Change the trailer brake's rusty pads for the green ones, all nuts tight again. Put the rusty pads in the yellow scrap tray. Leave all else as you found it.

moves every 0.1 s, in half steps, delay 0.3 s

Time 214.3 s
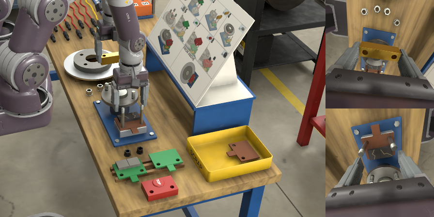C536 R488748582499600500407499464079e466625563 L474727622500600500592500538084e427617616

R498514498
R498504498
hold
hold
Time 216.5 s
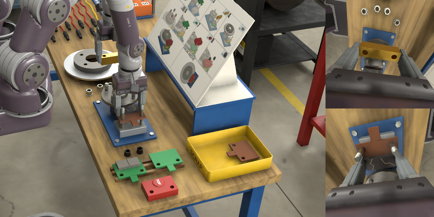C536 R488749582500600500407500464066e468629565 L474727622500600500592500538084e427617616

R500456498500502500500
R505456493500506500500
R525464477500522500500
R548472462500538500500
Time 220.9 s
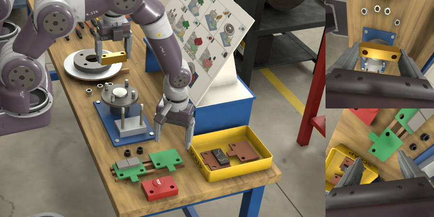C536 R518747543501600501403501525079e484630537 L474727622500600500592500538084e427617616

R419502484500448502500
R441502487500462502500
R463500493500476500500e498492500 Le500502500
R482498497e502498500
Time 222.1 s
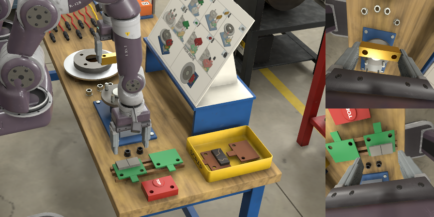C536 R490749537500600500407500463079e475623535 L474727622500600500592500538084e427617616

R496546497e530544504
R496532499e532530505
R498520500500500500500e524520503 Le498504500
R498512500
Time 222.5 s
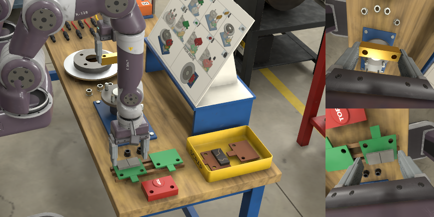C536 R490759536500600500407500464079e480632535 L474727622500600500592500538084e427617616

hold
hold
hold
R498498502500500500460
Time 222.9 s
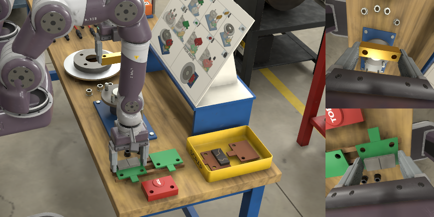C536 R490764536499600500407499464079e485637536 L474727622500600500592500538084e427618616

R498500502500500500460
R498500500500500498460
R498500500500500498490
R498500500500500500490
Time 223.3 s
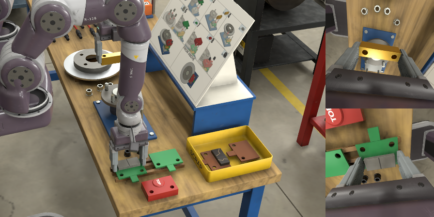C536 R490764536500600500407500464074e485637536 L474727622500600500592500538084e427618616

R498500500500500500490
hold
hold
hold
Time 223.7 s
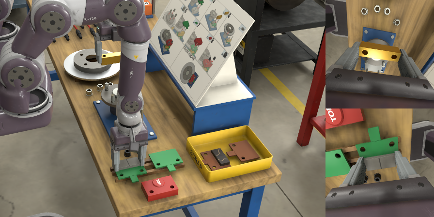C536 R490764536500600500407500464065e485637536 L474727622500600500592500538084e427618616

hold
R498486500
R498468502
R498442514e475448508 Le500502500
R497422532e451434517
R496420556e435436529
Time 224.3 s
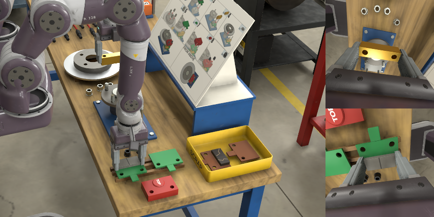C536 R490762536500600500407500464066e484636536 L474727622500600500592500538084e427618616

R493426578
R493430590
R492436594
R494440596
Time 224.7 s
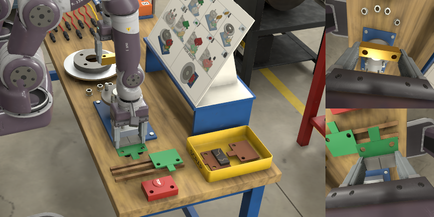C536 R489746545501600500407500464066e474623539 L474727622500600500592500538084e427618616

R494444594
R493448590
R492454584
R495466562
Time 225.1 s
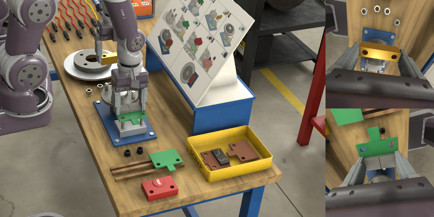C536 R489733565500600499407500464066e462614548 L474727622500600500592500538084e427618616

R497478538
R497488518
hold
hold
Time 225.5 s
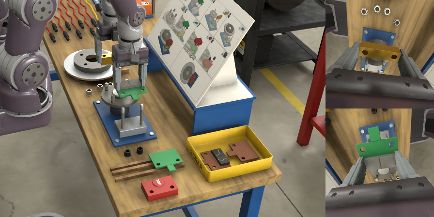C536 R488725581500600499407500464066e456612553 L474727622500600500592500538084e427618616

hold
hold
R500506500
R500518500
R498528500
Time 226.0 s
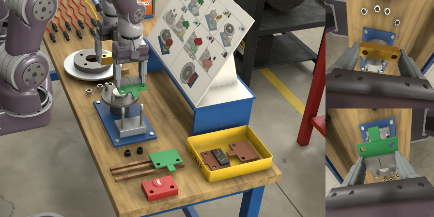C536 R488724582500600500407500464066e456612554 L474727622500600500592500538084e427618616

R498532498
R498534498
R498534500
R498528500
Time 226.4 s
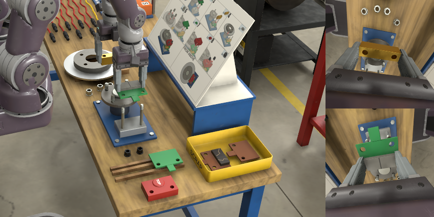C536 R488730582500600500407500464066e458614556 L474727622500600500592500538084e427618616

R498520498
R498510498
hold
hold
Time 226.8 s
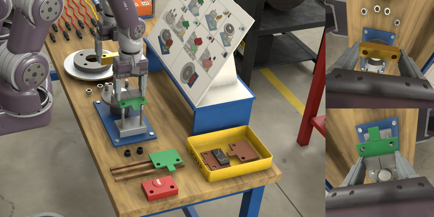C536 R488737582500600500407500464066e462619559 L474727622500600500592500538084e427618616

R498500500
R498504500
R498506500
R498506500
R498504500
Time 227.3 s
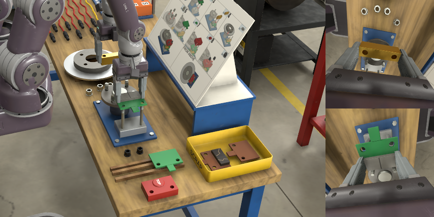C536 R488738582500600500407500464066e463620560 L474727622500600500592500538084e427618616

hold
hold
hold
R498506498
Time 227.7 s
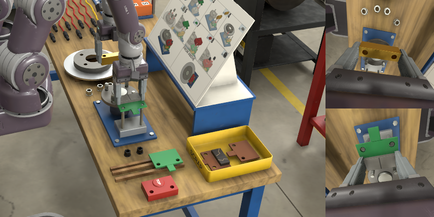C536 R488740582500600500407500464066e464621561 L474727622500600500592500538084e427618616

R498518498
R498526500
R500530500
R500532500
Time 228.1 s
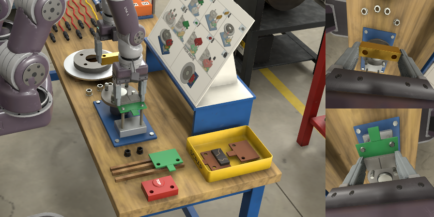C536 R488742582500600500407500464066e464622561 L474727622500600500592500538084e427618616

R498532500
R498530500
R498528500
R498522498
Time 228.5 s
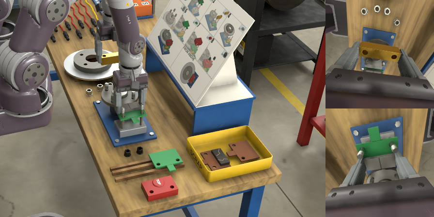C536 R488749582500600500407500464066e467627564 L474727622500600500592500538084e427618616

R498514498
R498512500
R498510500
R498504500
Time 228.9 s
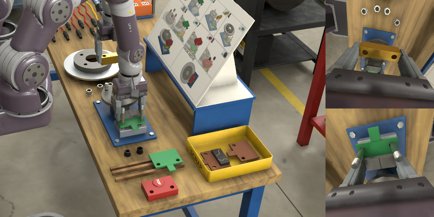C536 R488755582500600500407500464066e470632566 L474727622500600500592500538084e427618616

R498502498500500500513
hold
R498498500
hold
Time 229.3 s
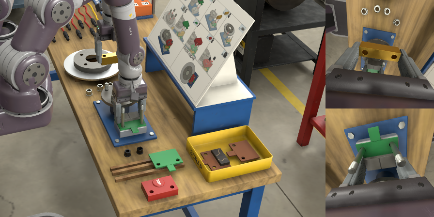C536 R488758582500600500407500464066e471634567 L474727622500600500592500538084e427618616

hold
hold
R498486498
R498470498
R498446500
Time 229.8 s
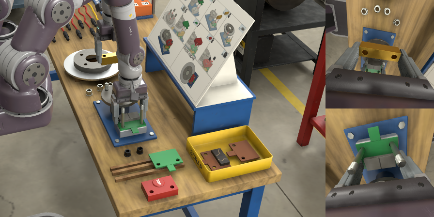C536 R488758582500600500407500464079e471634567 L474727622500600500592500538084e427618616

R498424498500500500515 L498498498
R502412488 L502498488
R508412475 L508496473
R520432448 L520496448
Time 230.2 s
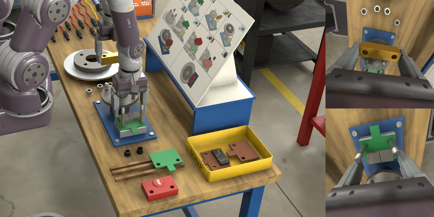C536 R488749582500600500407500464079e468629565 L474727622500600500592500538084e427618616

R530458419 L529498427
R536478406 L535498414
R536488402 L538496406
R537494400 L538496402
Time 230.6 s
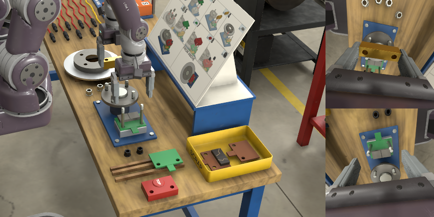C536 R491733574500600500407500464094e462616554 L477727614500600501592500538084e428619613

R536498402 L536498404
R533500410 L533498410
R528502419 L530496419
R521502440 L520498442
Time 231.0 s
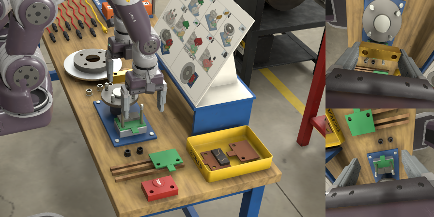C536 R499731553500600501407500464094e465614542 L486726593499600501592500538084e434622603

R511500465 L511498465
R504498486 L504498486
R499498496
L498498502
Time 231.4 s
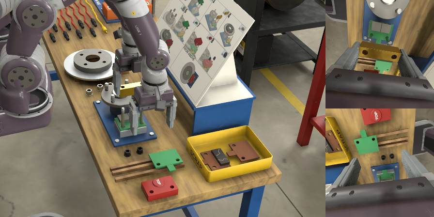C536 R505732537499600501407500464094e469614533 L492726578499600501592500538084e438627595

hold
hold
L498508500
R498498502 L496518501
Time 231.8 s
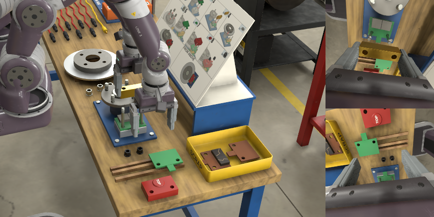C536 R506732536500600500407500464094e469615532 L492726577500600500592500538084e439627594

L496528501
L498532502
L498528500
L496522499
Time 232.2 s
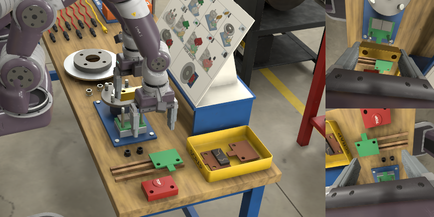C536 R506732536500600500407500464094e469615532 L492730577500600500592500538084e440629594

L496510501
hold
L498498502
hold
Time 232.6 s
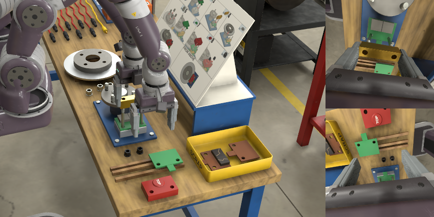C536 R506732536500600500407500464094e469615532 L492736577500600500592500538084e442632593

hold
L498502502
L496506501
L496508501
L498508502
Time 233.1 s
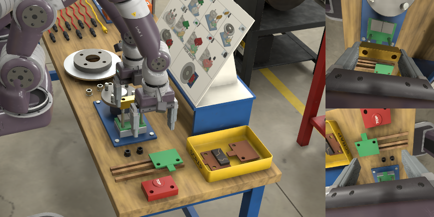C536 R506732536500600500407500464094e469615532 L492736577500600500592500538084e442632593

L498504502
hold
hold
L498498500
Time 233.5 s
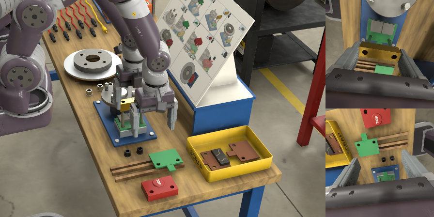C536 R506732536500600500407500464094e469615532 L492738577500600500592500538084e443634593

hold
L498504500
L498514502
L498526502
L498534502
L498536500
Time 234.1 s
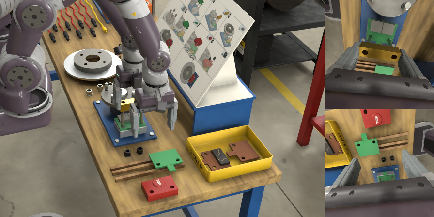C536 R506732536500600500407500464094e469615532 L492739577500600500592500538084e443634592

L496538499
L496534501
L498526502
L498518500
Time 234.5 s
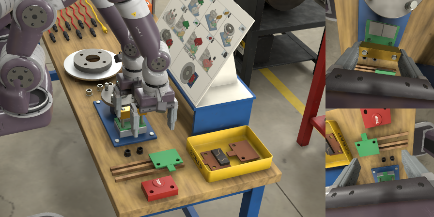C536 R506732536500600500407500464094e469615532 L492746577499600500592500538084e446639592

L498514500
L498510502
L498504502
L498500502500502500510
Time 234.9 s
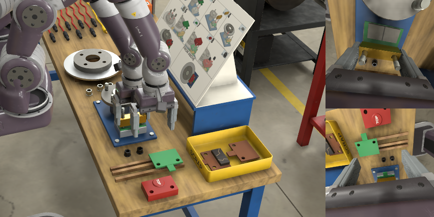C536 R506732536500600500407500464094e469615532 L492753577500600500592500538084e448643591

hold
hold
L498500500
hold
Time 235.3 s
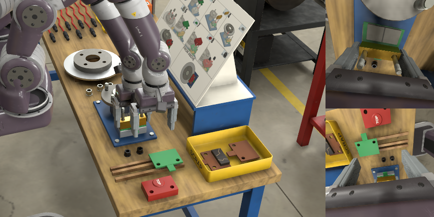C536 R506732536500600500407500464094e469615532 L492755577500600500593500538094e448645591

hold
hold
hold
L496498501
L495496503
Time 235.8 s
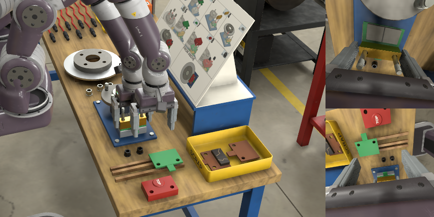C536 R506732536500600500407500464094e469615532 L492755577500600500593500537094e448645591

hold
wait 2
L498488500
L498470500
L496446501
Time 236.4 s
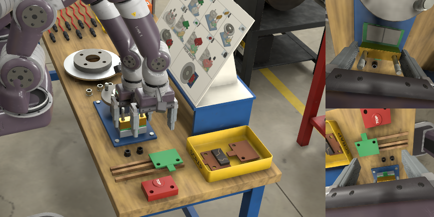C536 R506732536500600500407500464094e469615532 L492755577500600500593500537094e448644591

R495498503 L495426505
R492498515 L489424523498500500500
R486498530502500500500 L482434544496500499500
R474498557506500501500 L470456566494500499500
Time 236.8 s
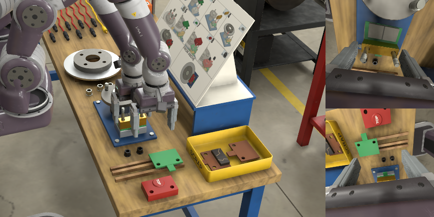C536 R506732536500600500407500464094e469615532 L492749577500600500593500537094e446640591

R464500582508498503500 L461478585494500497500
R458502595510498503500 L458494593494500497500
R453506602510500503500 L458500595494500499500
R453508604512500504500 L460504593494500499500
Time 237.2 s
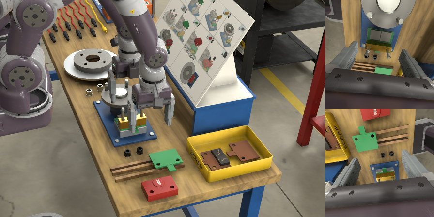C536 R503732543499600502407500464094e468614535 L488735586501600497593500537094e439628599

R453508604511500506500 L460506593494500497500
R453508602511500506500 L458506593494500497500
R453508604512500504500 L458508593494500499500
R452510606512500504500 L458508593494500499500
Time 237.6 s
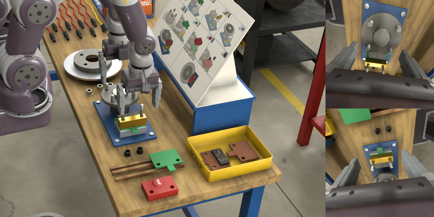C536 R494733565497600508407500464094e465615546 L480735606504600492593500537094e433623611

R453510604513498506500 L458508593494500497500
R455510603513498506500 L461510591494500497500
R453512602512500504500 L459512591494500499500
R453512602512500504500 L461510591494500499500
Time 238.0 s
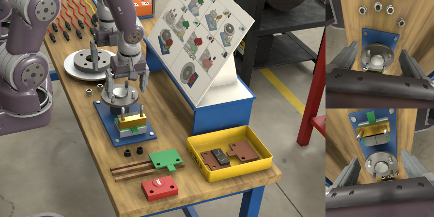C536 R484736588495599514407500464094e461618557 L471736627506599486593500537094e428623624

R455512603514500504500 L460510593496500497500
R455514601513500506500 L460512593496498497500
R455518599511498506500 L461512591494500499500
R458522593512498504500 L461512591494500499500
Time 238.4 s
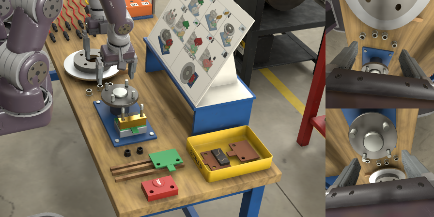C536 R474739610492597521407500463094e457624569 L462738647508598480593500537094e424625636

R464524584512500504500 L461510591494500497500
R473520561 L461510591494500497500
R483512536506500501500 L463512590496500497500
R492506515 L464512584496500499500
